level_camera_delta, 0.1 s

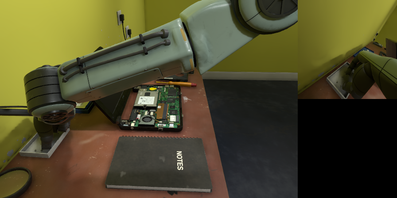R -275 354 429, -29 96 4, -20 -11 97, 0, tips 22 45 129, 25 65 130, 8 53 79, -13 50 70. Camera 359, -2 49 87, 100 4 0

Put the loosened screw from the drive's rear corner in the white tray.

R500500500500500500505t500493500i499508500m500500506r500499507
